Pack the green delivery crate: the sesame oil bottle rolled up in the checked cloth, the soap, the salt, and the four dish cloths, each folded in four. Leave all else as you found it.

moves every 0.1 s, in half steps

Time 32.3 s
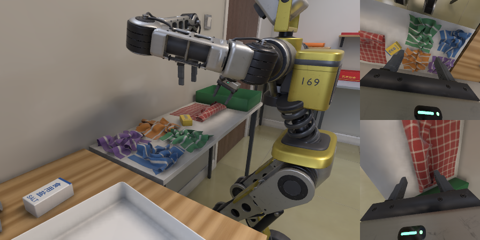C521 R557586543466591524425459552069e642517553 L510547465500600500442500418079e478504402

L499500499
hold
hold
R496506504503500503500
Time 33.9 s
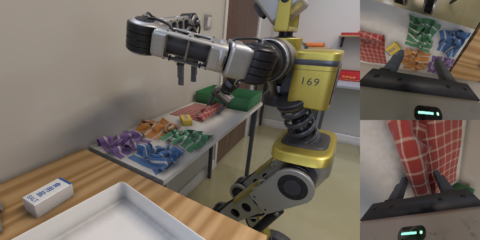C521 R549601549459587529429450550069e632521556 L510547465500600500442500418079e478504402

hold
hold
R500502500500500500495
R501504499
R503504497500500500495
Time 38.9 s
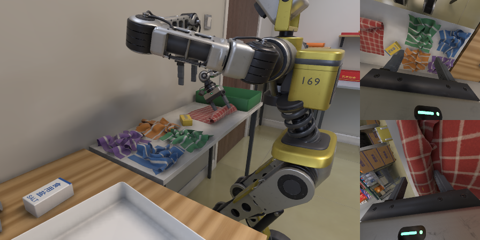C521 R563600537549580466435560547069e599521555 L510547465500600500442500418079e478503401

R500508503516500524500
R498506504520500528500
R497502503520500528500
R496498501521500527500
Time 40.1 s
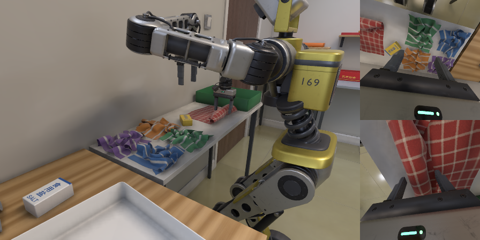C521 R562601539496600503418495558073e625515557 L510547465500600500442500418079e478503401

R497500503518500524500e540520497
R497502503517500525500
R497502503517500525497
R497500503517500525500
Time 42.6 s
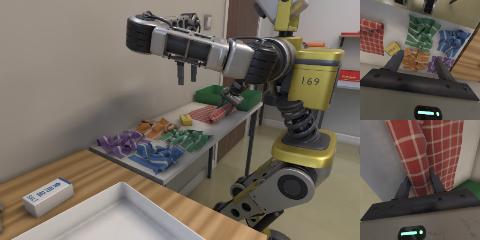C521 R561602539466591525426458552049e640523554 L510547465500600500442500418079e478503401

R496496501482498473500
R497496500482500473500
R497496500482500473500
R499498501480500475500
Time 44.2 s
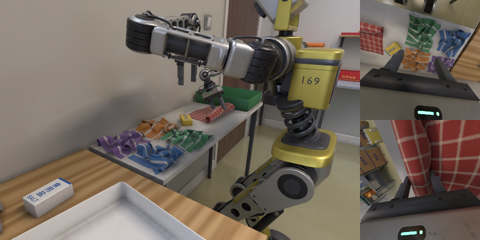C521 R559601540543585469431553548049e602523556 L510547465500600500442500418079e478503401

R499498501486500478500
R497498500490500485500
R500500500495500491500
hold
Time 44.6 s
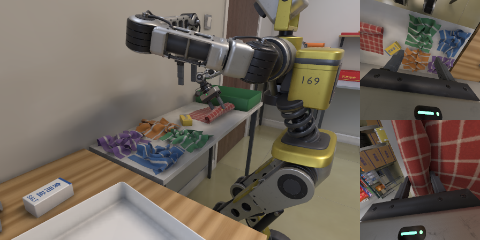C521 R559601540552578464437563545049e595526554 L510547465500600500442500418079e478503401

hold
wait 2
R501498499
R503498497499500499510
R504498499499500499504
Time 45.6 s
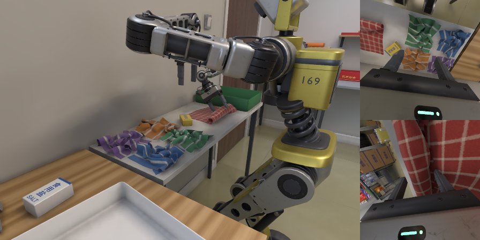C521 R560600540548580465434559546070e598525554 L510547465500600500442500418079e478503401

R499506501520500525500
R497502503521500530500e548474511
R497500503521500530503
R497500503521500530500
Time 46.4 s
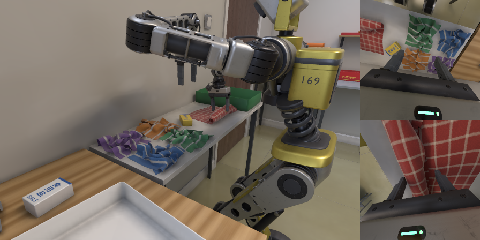C521 R559601541509599494419511557074e618518557 L510547465500600500442500418079e478503401

R496500504518500527500
R497500503518500527500
R497500503520500528500
R496502501520500528500
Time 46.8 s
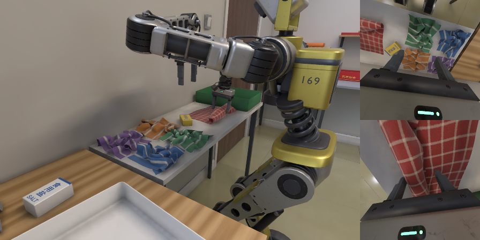C521 R558601541489599508419486557074e627519557 L510547465500600500442500418079e478503401

R494502502518500527497
R496502504518500527500
R498500504520500528500
R499500501520500528500
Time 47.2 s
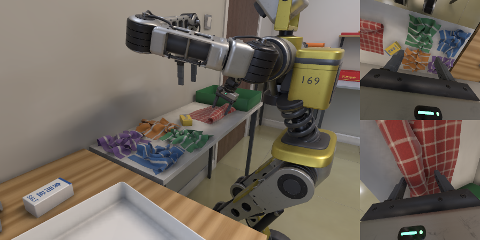C521 R558601542469593521424463554071e635521555 L510547465500600500442500418079e478503401

R497500503518500527500
R497500503517500525500
R499500501516500521495
R500502500
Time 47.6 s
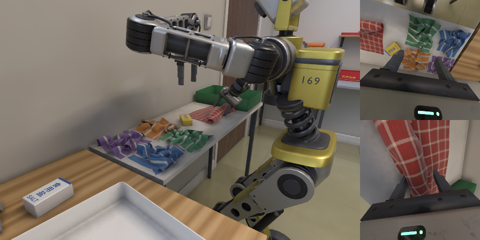C521 R557601542455583532432445548066e640524554 L510547465500600500442500418079e478503401

R501504499503500503495
R503506497
R504504496500500500495
R506504498500500500500
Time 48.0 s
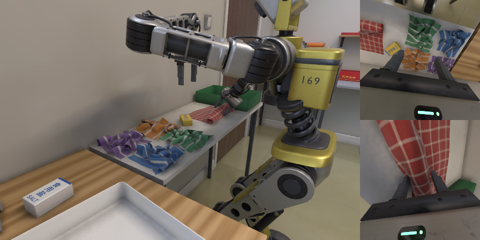C521 R558601541454583532432444548056e641525553 L510547465500600500442500418079e478503401

R503502500500500500497
hold
R499500501500500500495
hold
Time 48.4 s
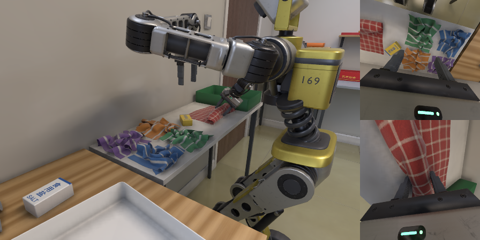C521 R558602541455583532432444548049e641525553 L510547465500600500442500418079e478503401

R499500499500500500495
hold
R500500500
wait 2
R499500501498500494500
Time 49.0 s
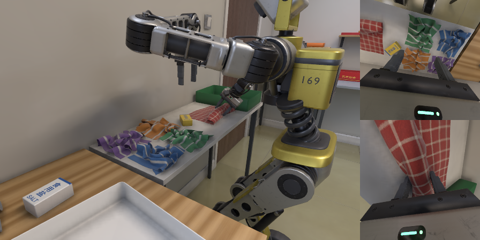C521 R558602541455583532432444548049e641525553 L510547465500600500442500418079e478503401

R499500501492498488500e487486506
R499498501486498481500
R499498501483500475500
R497498500480500472500
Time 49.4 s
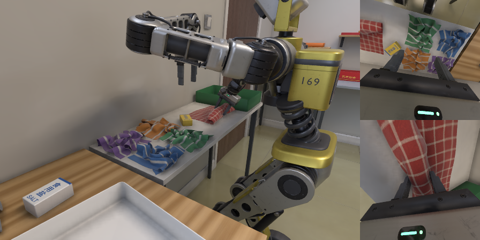C521 R558602542466591524425459552049e637522555 L510547465500600500442500418079e478503401

R497498500480500472500
R499496501482500473500
R499496501482500473500
R499498501482500473500
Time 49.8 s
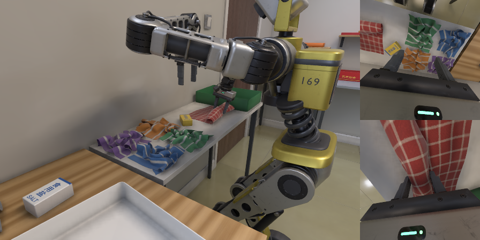C521 R558601542484598511420480556049e629519557 L510547465500600500442500418079e478503401

R499496499482500473500
R499496499482500473500
R499496501480500472500e450492501
R499498501480500472500
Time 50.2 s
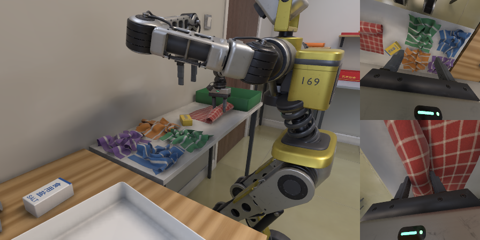C521 R557601542507600495418508557049e619518557 L510547465500600500442500418079e478503401

R499498501482500473500
R500500500482500473500
R500500500482500473500
R500500500480500472500
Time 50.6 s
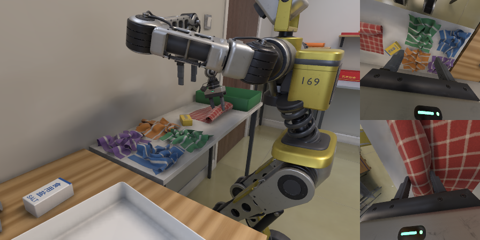C521 R557601542527595481423533554049e608519557 L510547465500600500442500418079e478503401

R499498501480500472500
R499498501480500472500
R497500500482500473500
R500500500486500478500
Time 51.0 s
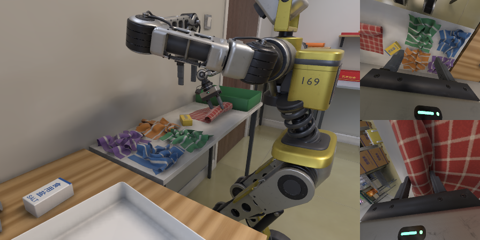C521 R557601542545583467432556548049e597524554 L510547465500600500442500418079e478503401

R500498500490500485500
hold
R500500500
R500500500500500497500
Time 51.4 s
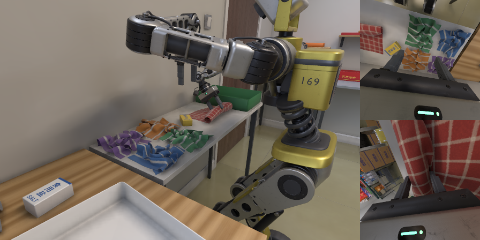C521 R557601542550578464436562545049e593525553 L510547465500600500442500418079e478503401

hold
hold
hold
R501498499
R504500499500500500510
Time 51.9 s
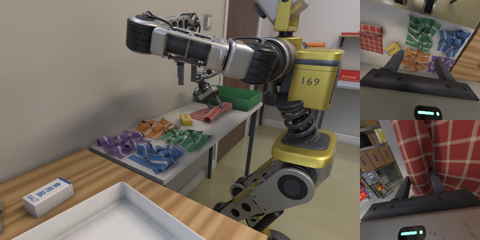C521 R557601542551578464436563545049e592526553 L510547465500600500442500418079e478503401

R504498499500500500503
R503502500500500500512
R504500499501500501500
R503502500505500506509
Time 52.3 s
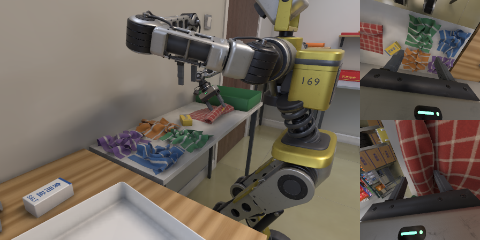C521 R557600541551578464436562545069e594525553 L510547465500600500442500418079e478503401

R503506500509500513500
R501506501517500522500e539474514 Le500500500
R500504503520500528500
R497500503520500528503
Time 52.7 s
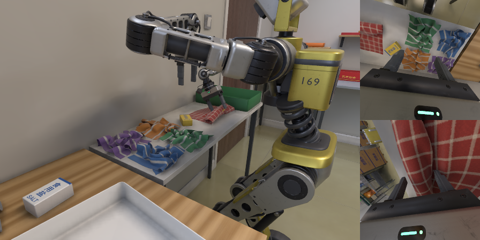C521 R558601542539588473428547550071e601520556 L510547465500600500442500418079e478503401

R496498501520500528500
R496500501518500527500
R497500503517500525500
R497500503517500525500
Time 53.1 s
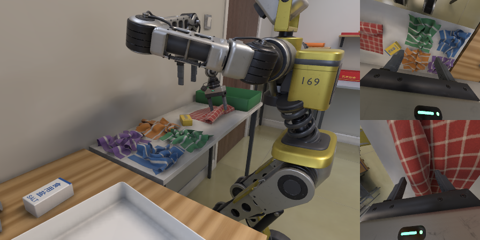C521 R557601542521597486421525555074e611518557 L510547465500600500442500418079e478503401

R496500504517500525500
R497502503517500525500
R497502503517500525500
R497500503517500525500
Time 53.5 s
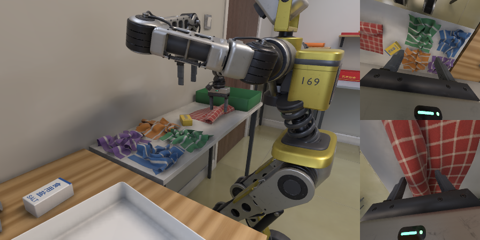C521 R556601543502600499418502557074e620517557 L510547465500600500442500418079e478503401

R497500503517500525500
R497500503517500525500
R497502503517502525500
R497502503518502524497e526504496
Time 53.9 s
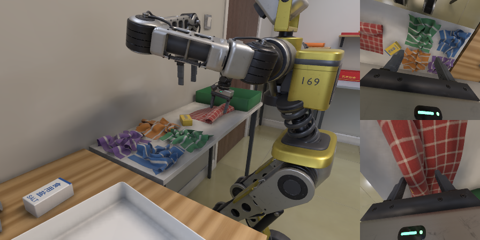C521 R556601543483598512420480556074e628518557 L510547465500600500442500418079e478503401

R496502501518500524500
R496500501518498527500
R499500501517500525500
R497500503517500525500
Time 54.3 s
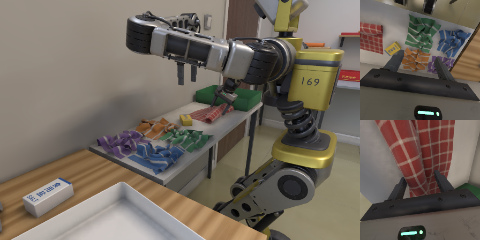C521 R555601544468592523425461553071e634521556 L510547465500600500442500418079e478503401

R497500503517500522500
R499500501513500518495
R500502500506500510500
R503504500503500503495
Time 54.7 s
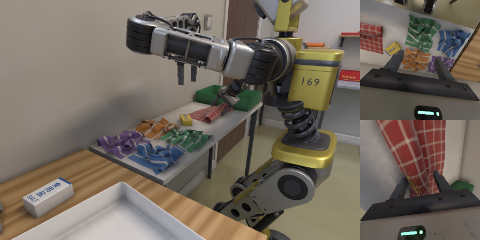C521 R555601544455583532432444548066e638523555 L510547465500600500442500418079e478503401

R506506498
R504506496500500500495
hold
R501502499500500500497
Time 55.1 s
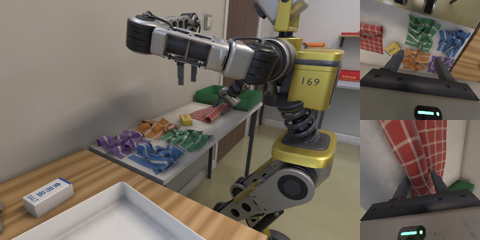C521 R555602543454583533432444548055e638524554 L510547465500600500442500418079e478503401

R501502499500500500495
R500500500500500500495
R500500500500500500495
hold
R500500500500500500495
hold
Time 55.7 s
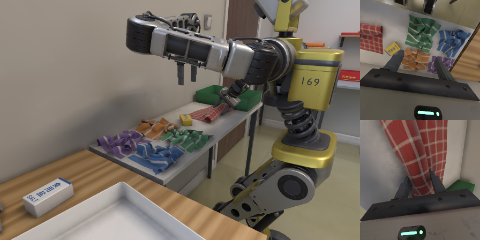C521 R556602543455583533432444548049e638524554 L510547465500600500442500418079e478503401

hold
R499500501495500494500
R499500501491500487500
R497500500486500481500
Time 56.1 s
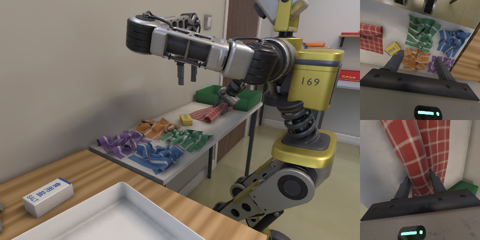C521 R555602543460587529429451550049e637523555 L510547465500600500442500418079e478503401

R497498500482500476500
R499498501482500473500
R499496501482500473500
R499496501480500472500
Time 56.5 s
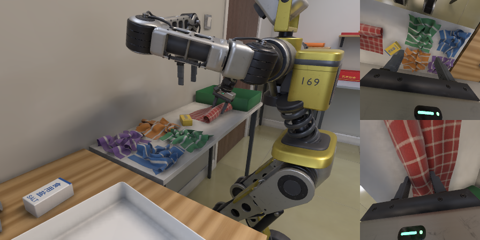C521 R555602543478596515421474555049e630520556 L510547465500600500442500418079e478503401

R500498500480500472500
R499498499482500473500
R499496499482500473500
R499494501480500472500
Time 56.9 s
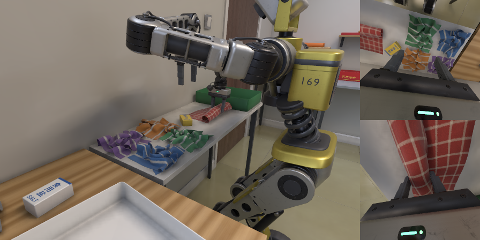C521 R555601543497600503418496557049e621518557 L510547465500600500442500418079e478503401

R499496501480500472500
R497498500480500475500
R500498500482500473500
R500498500482500473500
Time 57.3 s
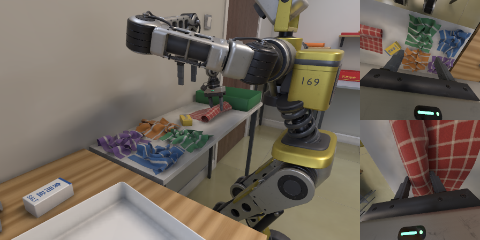C521 R555601544520597486421524556049e611518557 L510547465500600500442500418079e478503401

R499500501480500472500
R499500501480500472500
R499498501482500473500e441510488
R500500500482500473500
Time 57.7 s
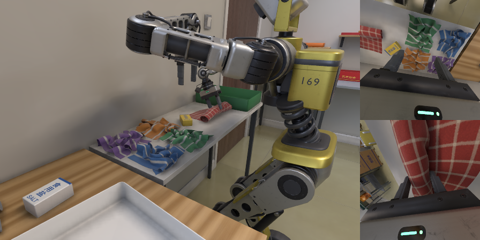C521 R554601544539588472428547551049e600521555 L510547465500600500442500418079e478503401

R499500501482500473500
R500500500486500478500
R497498500491500484500
R500498500495500491500
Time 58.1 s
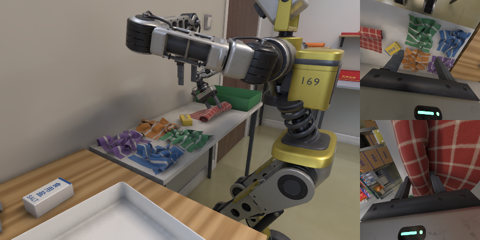C521 R554601544551578464436562545049e590525552 L510547465500600500442500418079e478503401

hold
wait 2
R500498500
R501498499499500499510
R503496497499500499503
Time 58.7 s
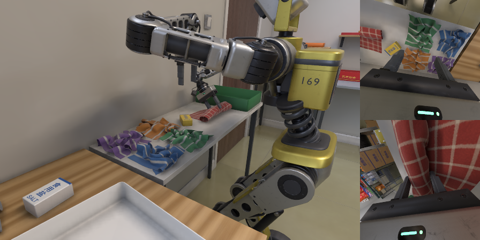C521 R554601544551578463437563545052e590526552 L510547465500600500442500418079e478503401

R504496496500500500521
R506500498501500501500
R504498499504500504520
R503506500510500515500
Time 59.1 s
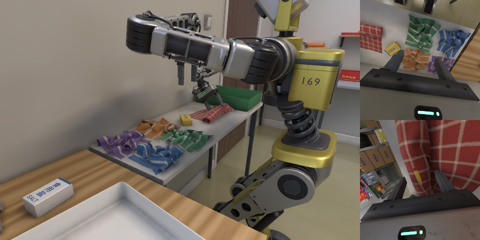C521 R555599543550579464436562546073e591524552 L510547465500600500442500418079e478503401

R499506501517500525500
R497504503521500530500
R497500503522500531500
R497502503522500531500
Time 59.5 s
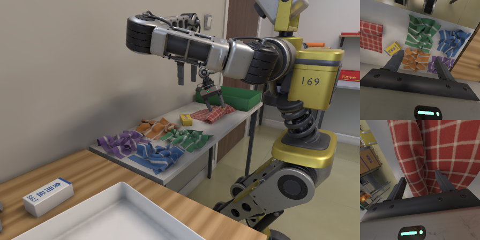C521 R555600543533591477425540553074e602520556 L510547465500600500442500418079e478503401

R496502504521500530503
R496502504520500528500
R496502504518500527500
R496502504520500528500
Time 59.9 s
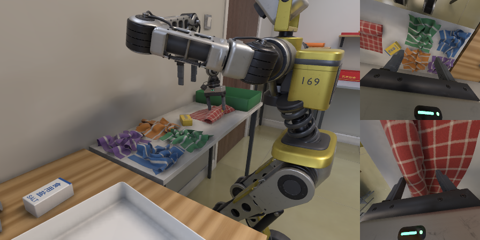C521 R554600544513599491419516557078e613517557 L510547465500600500442500418079e478503401

R496502504520500528500
R496502504520500528500e540496499
R494502505520500528500
R496500504520500528500
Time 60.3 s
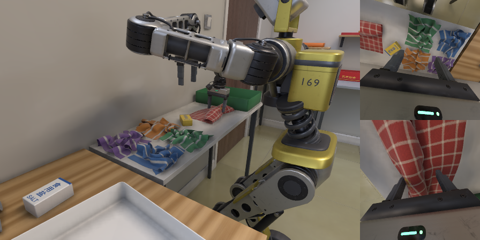C521 R553601545492600506418491557077e622517557 L510547465500600500442500418079e478503401

R496500504520500528497
R496502504520500528500
R496502504520500528500
R497500503520500528500
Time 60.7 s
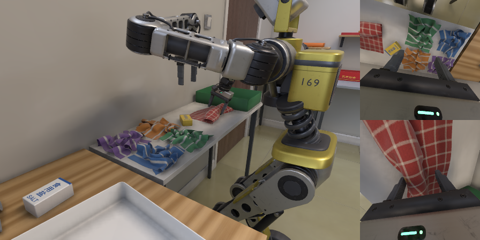C521 R552601545472594520423466554075e630519556 L510547465500600500442500418079e478503401

R497500503520500528497
R497500503517500525500
R499500501513500521495e517508495
R501502499508500512500
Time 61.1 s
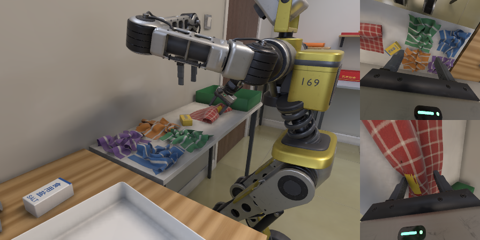C521 R552600546456584531431446549067e635522555 L510547465500600500442500418079e478503401

R504504496504500504495
R504506496
R504504496500500500495
hold
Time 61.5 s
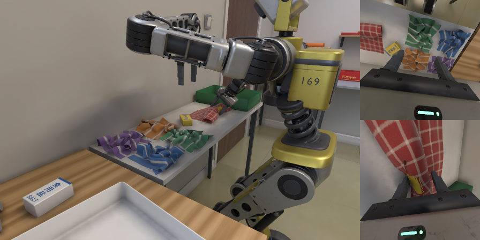C521 R553601545454583532432444548057e636523555 L510547465500600500442500418079e478503401

R503502500500500500497
R500502500500500500495
R500500500500500500495
R499500501500500500495
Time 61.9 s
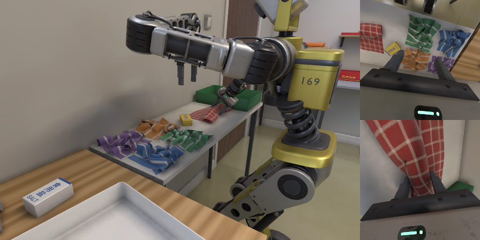C521 R553602545454583532432444548049e636523555 L510547465500600500442500418079e478503401

R499500501500500500495
hold
R500500500500500500495
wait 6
R500500500499500499500
R500500500496500493500
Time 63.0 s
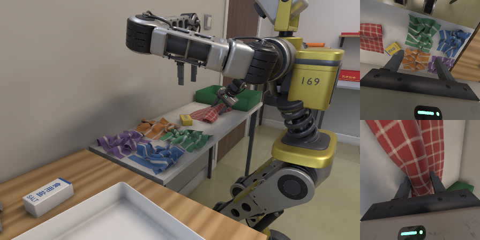C521 R553602545454583532432444548049e636523555 L510547465500600500442500418079e478503401

R499498501492500488500
R499498501488500481500
R499498499483500475500
R499496499480500472500
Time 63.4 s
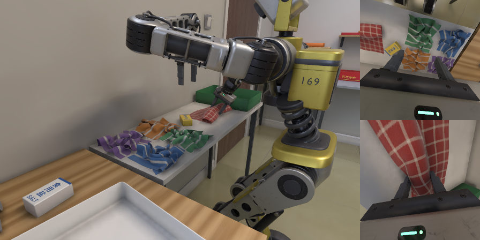C521 R553602545467591524425459552049e632520556 L510547465500600500442500418079e478503401

R499496499482500473500
R499496499482500473500
R499498499480500472500
R499498499480502472500
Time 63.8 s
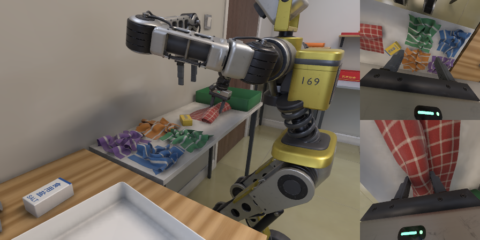C521 R553601545487599510419484557049e623517557 L510547465500600500442500418079e478503401

R499496499482502473500
R499494499482500473500
R499496499482500473500
R499498499482500473500
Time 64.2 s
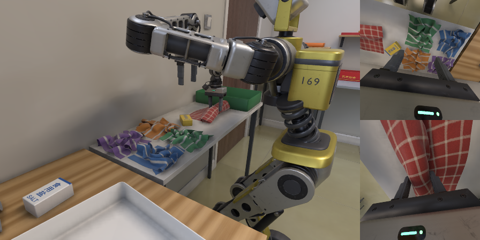C521 R552601544505600497419505558049e614517557 L510547465500600500442500418079e478503401

R500500500480500475500
R500500500479500473500
R499498499480500472500
R499498499482500473500
